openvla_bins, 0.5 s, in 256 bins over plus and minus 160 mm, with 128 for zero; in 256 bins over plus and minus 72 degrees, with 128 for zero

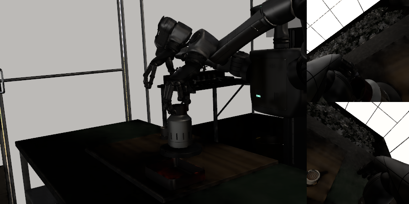R 38 -75 1381, 6 99 16, -93 11 -35, 104, tips 9 -10 133, 25 112 135, 7 113 135, -11 113 131. L 82 20 1076, 6 99 16, 77 -15 62, 44, tips 14 -20 134, 26 -80 135, 6 -80 135, -11 -47 60. Camera 351, -6 -99 -16

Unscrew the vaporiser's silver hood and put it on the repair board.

128 128 128 128 128 128 255 128 128 128 128 128 128 128 128 128 128 128 128 128 124 127 125 79 121 70 128 128 128 128 128 128 128 128 128 128 128 128
